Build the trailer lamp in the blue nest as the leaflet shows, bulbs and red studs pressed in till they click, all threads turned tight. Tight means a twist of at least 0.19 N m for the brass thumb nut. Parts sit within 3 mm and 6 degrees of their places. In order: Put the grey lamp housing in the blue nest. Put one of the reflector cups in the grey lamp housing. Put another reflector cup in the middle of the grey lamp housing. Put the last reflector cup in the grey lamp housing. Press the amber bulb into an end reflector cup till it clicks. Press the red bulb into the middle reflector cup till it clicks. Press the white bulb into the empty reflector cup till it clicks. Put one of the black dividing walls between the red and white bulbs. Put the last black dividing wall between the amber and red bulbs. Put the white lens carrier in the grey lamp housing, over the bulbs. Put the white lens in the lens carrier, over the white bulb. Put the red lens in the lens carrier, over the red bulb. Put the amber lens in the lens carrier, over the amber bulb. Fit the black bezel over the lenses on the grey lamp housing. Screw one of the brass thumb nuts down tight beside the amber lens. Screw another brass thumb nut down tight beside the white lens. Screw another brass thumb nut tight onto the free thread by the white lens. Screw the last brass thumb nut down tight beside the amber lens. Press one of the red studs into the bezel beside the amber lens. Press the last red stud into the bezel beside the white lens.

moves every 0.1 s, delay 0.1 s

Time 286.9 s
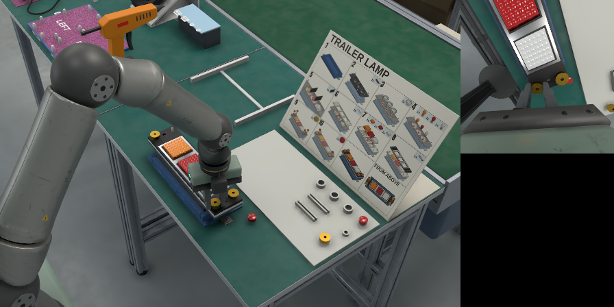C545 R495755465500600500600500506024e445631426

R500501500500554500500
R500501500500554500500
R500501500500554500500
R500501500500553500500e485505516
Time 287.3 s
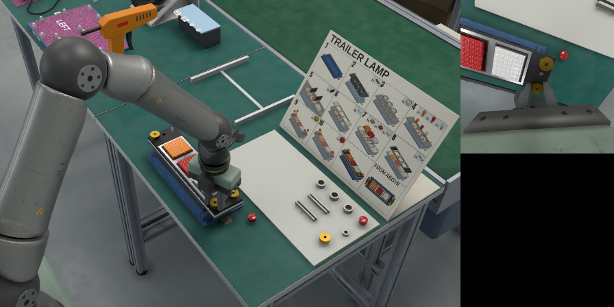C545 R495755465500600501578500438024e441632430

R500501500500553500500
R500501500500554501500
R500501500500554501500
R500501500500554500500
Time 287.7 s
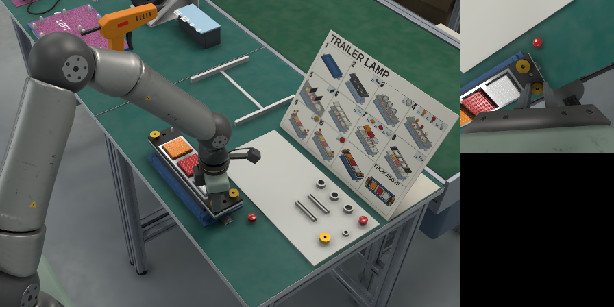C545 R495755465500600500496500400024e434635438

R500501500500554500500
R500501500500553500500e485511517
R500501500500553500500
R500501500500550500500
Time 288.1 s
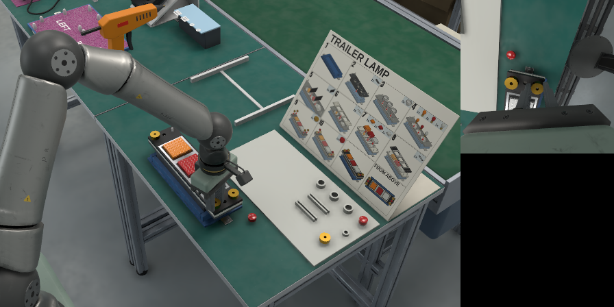C545 R495755465500600500424500435024e428639445

R500501500500531500500
hold
hold
R500501500500500500500
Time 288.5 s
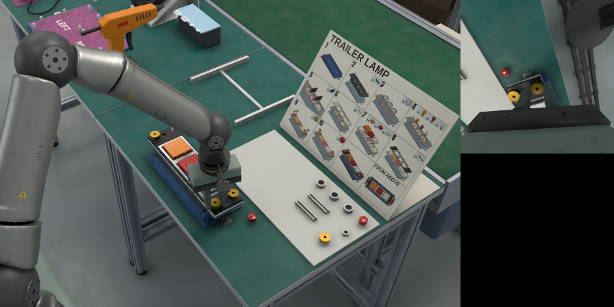C545 R495755465500600500405500468024e426641447

R500501500500504500500
R500501500500521500500
R500501500500536500500
R500501500500527500500
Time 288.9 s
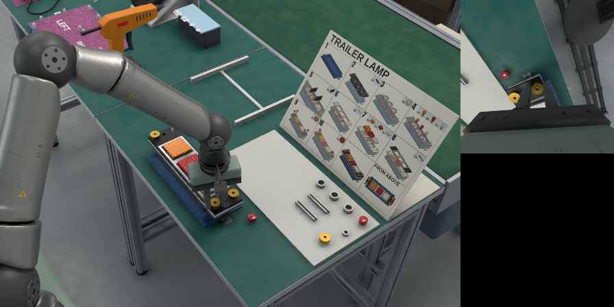C545 R495755465500600500401500489024e424642449

R500501500500510500500
hold
hold
R500501500500517500500
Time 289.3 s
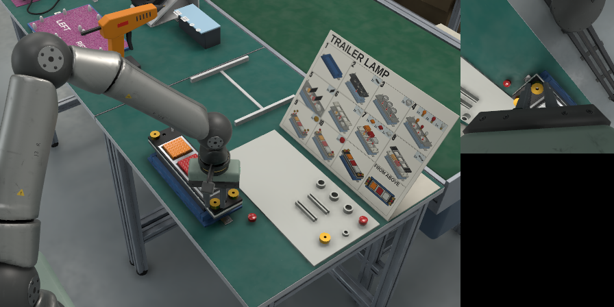C545 R495755465500600500400500505024e423643450

R500501500500530500500e491510510
R500501500500521500500
R500501500500508500500
hold
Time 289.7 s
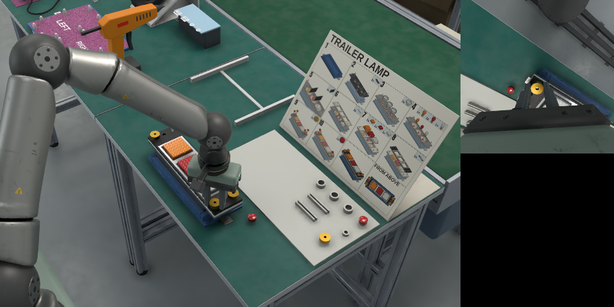C545 R495755465500600500405500532025e421645452

hold
R500501500500500500510
R500501500500500500508
hold
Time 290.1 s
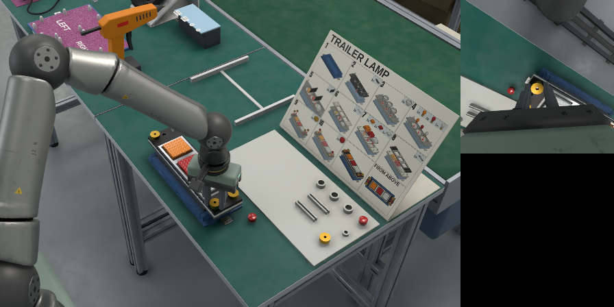C545 R495755465500600500406500533033e421645452

hold
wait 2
R500489499
R501479500500499500500
R507479501500492500500
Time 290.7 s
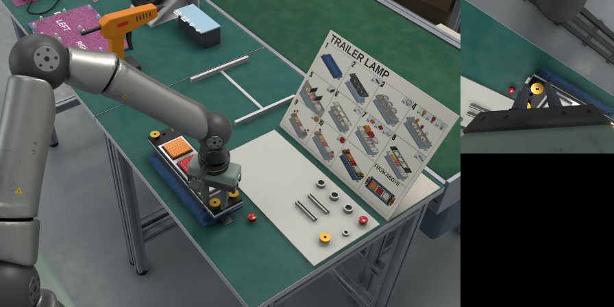C545 R495752465500600500406500533033e420643451

R514485501500483500500
R521490501500474500500
R526493502500467500507
R529495502500464500500
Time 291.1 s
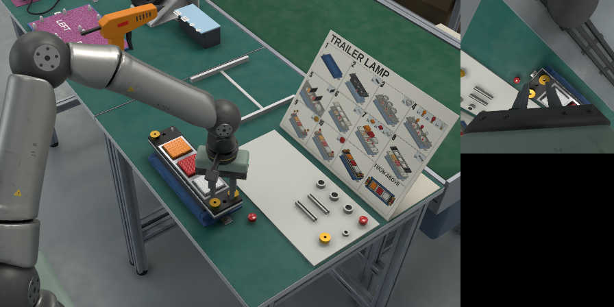C545 R500746465500600500400500509033e424641448

R530496502500463500500e527505496
R531498502500462500500
R531500502500461500500
R531499502500462500500
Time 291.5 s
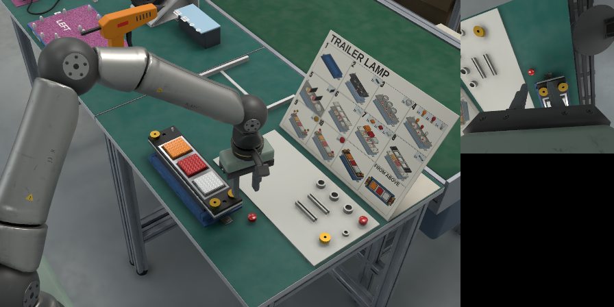C545 R516745466500600500415500447040e440644445

R530500502500462499500
R530502502500462499500
R530502502500462500500
R530503502500463500500
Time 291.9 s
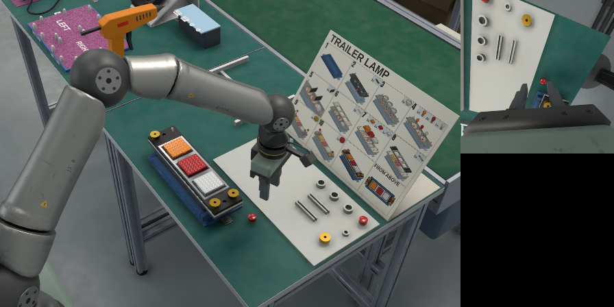C545 R528745467500600500453500412040e450647442

R528504502501465500500e525515495
R525505502501468500500e522515496
R521506502500473500500e520514495
R517506501500478500500
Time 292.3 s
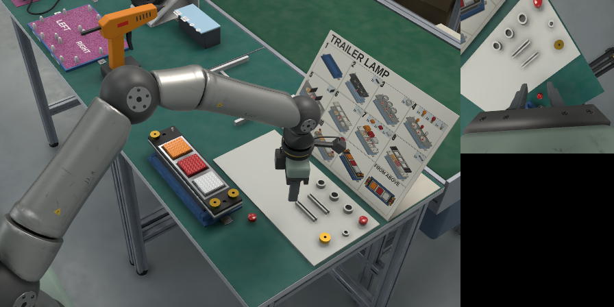C545 R541747467500600500511500401040e464655438

R513506501500483500500
R509507501500489499500
R505507500500494499500
hold
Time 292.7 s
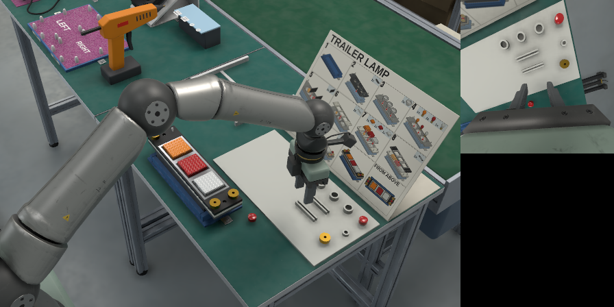C545 R547750468500600500533500406040e468659437

hold
hold
R500500500
B500491500
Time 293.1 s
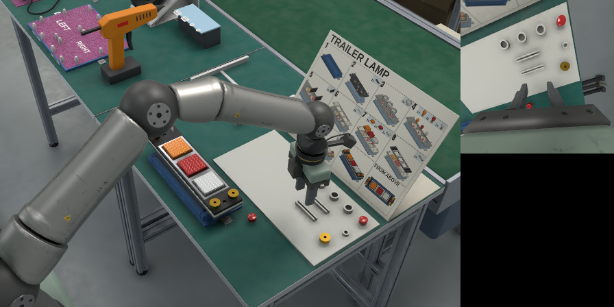C545 R547750468500600500534500406040e468659437

B500475499
B500461499
B499456499
B499461499
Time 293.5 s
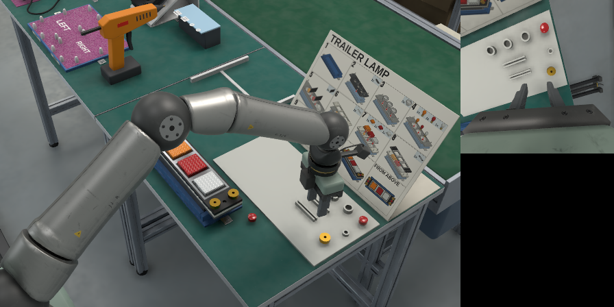C545 R554750457500600500534500406040e474659429

B500474500
hold
hold
hold
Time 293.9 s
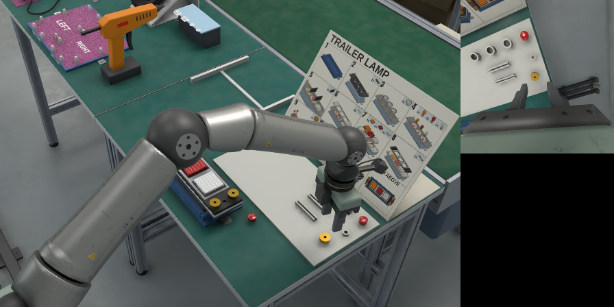C545 R559750450500600500534500406040e480659420

hold
hold
hold
R500501500500493500500
R500501500500484500500
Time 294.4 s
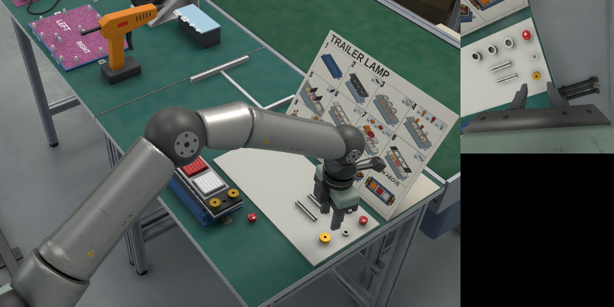C545 R559750450500600500534500406040e480659420

R500502500500476500500
R500503500500470500500
R500505501500466500500
R500506501500464500500
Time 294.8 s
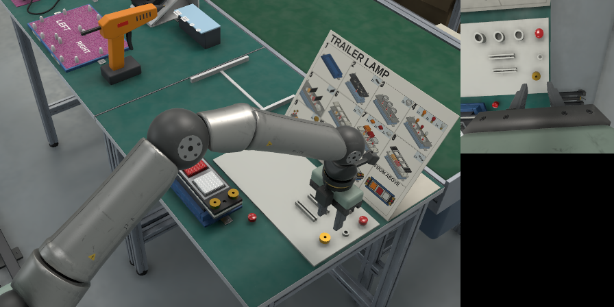C545 R559751450500600500564500423040e482658418

R500507501500467500500
R500507500500472500500
R500508500500477500500
R500509500500482500500
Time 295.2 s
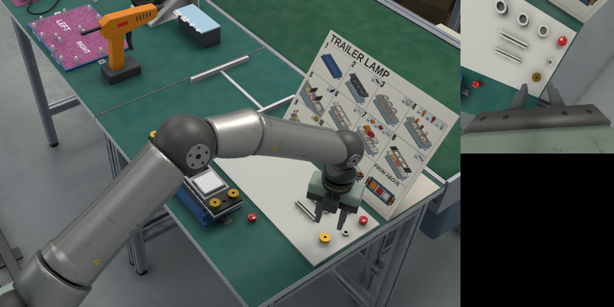C545 R559754450500600500593500464040e484658415

R499510500500489500500
R499509501500494500500
hold
R501501500
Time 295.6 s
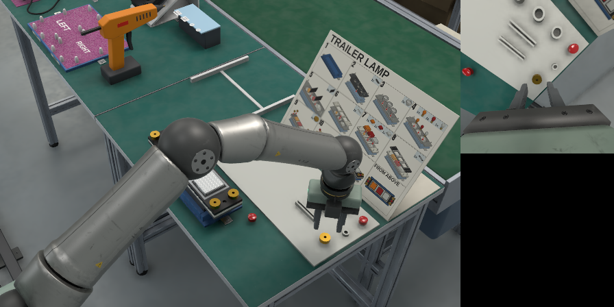C545 R559758450500600500599500483040e486660414

hold
hold
hold
R500509500
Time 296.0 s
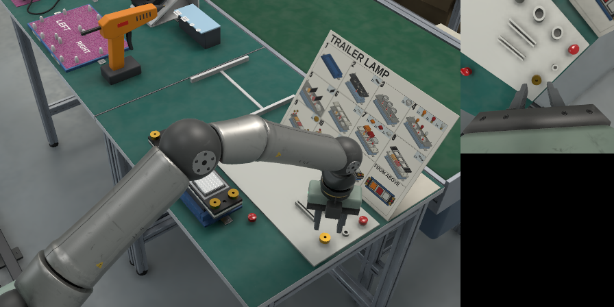C545 R559758450500600500599500483040e486660414

R499519500
R499521500499500500500
R500517499
R500513500e501507504
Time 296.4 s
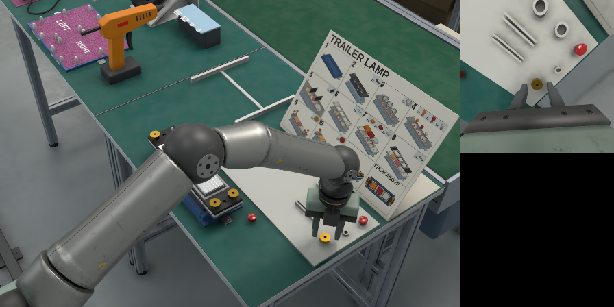C545 R559766450500600500599500483040e487663415

R500511500e500506504
R500506501
hold
hold
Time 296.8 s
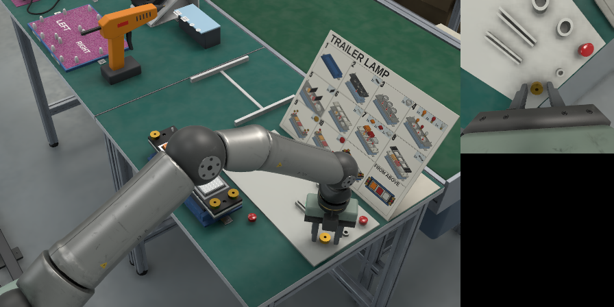C545 R559769450500600500599500483040e488666416

R500500500500500500480
hold
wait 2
R500500499500500500494
hold
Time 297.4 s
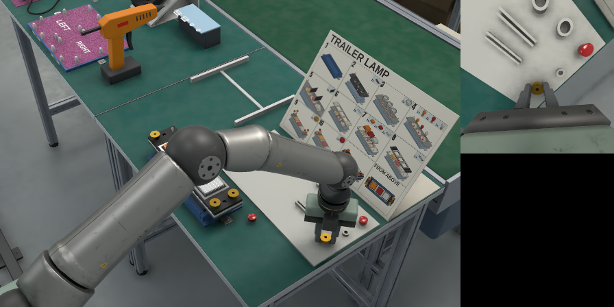C545 R559769450500600500599500483025e488666416

R500500500
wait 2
R500493500
R499486501500499500500
R492478507500494500500
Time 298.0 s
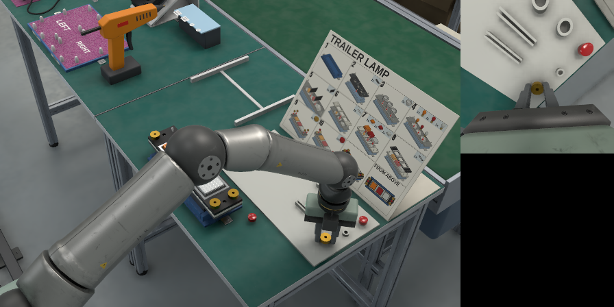C545 R559768450500600500599500483025e488665416

R483474514500487500500
R473475522500480500500
R466480528500475500500
R463483531500472500500
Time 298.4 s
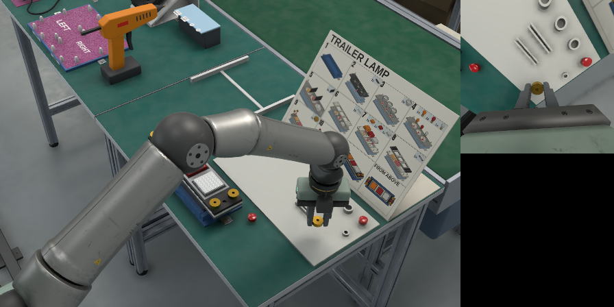C545 R552758456501600500600499502025e482657416

R462485531500471500500
R462487532500471500500
R462489532499471501500e482493509
R462490532499471501500
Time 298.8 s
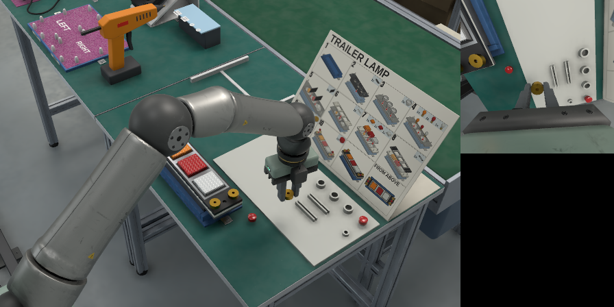C545 R535751471501600500589499545025e474650418

R462491533500471500500
R461492532501471500500
R461493532500471500500
R462493532500471500500
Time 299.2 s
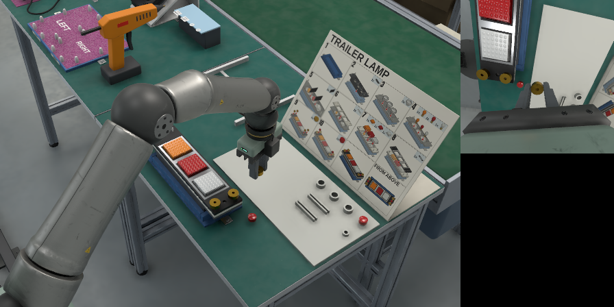C545 R518747485501600500560500580025e467648422

R461493533500470500500
R461495532500470500500
R461495533500470500500
R461496533500470500500
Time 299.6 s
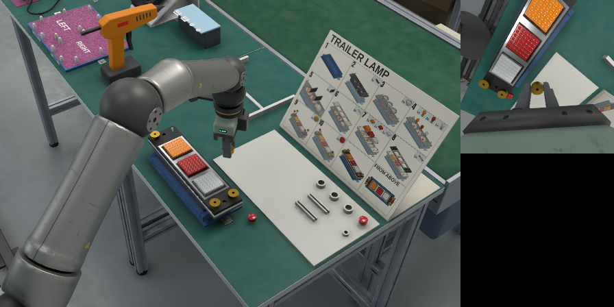C545 R499744502501600500512500599025e461650428

R461496533500471500500
R461498533500471501500
R462498532500471500500e485516518
R465500529500473500500e484517518
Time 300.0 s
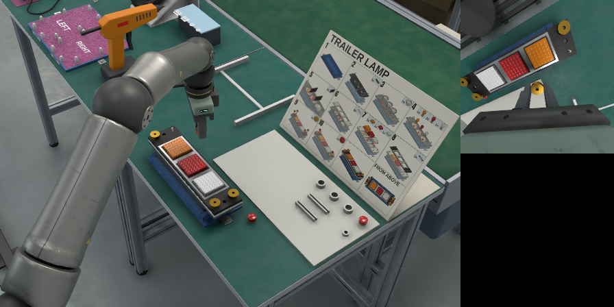C545 R483742515500600500472500596025e457655434

R468501526500476500500
R475502521501481500500
R480503516501485500500
R488505510500490500500
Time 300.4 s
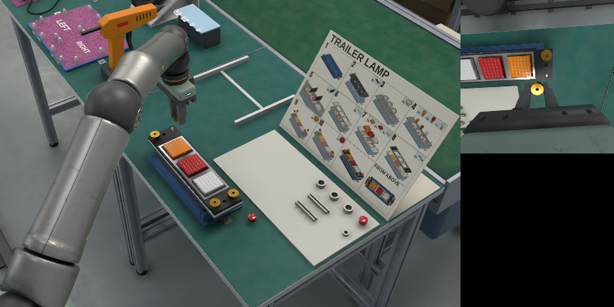C545 R470743527501600500439500579025e451662441

R493505506500495500500
R497503503500498500500
hold
hold
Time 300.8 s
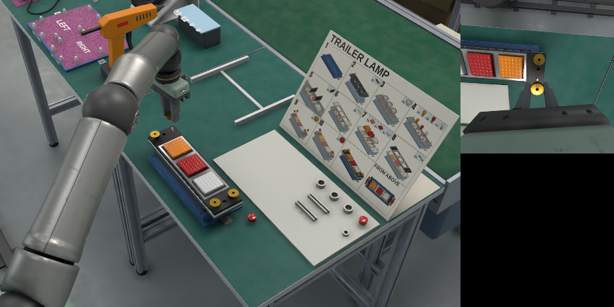C545 R466745531501600500431501572025e450666444

hold
hold
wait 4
R500511500
R500521500
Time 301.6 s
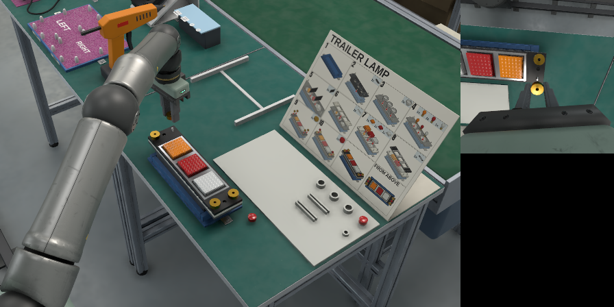C545 R466746531501600500431500572025e450667444

R500520500
R500513500
R500510500
R500509500
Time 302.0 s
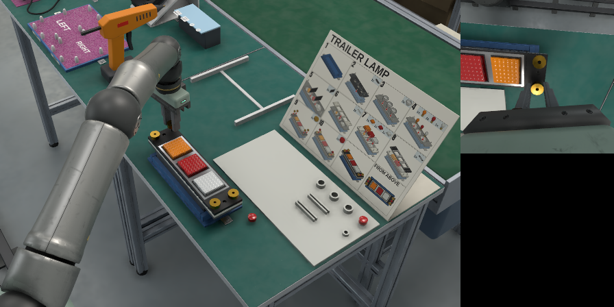C545 R466753531501600500431501572025e450669445

hold
hold
hold
R500501500500522501500
R500501500500544501500
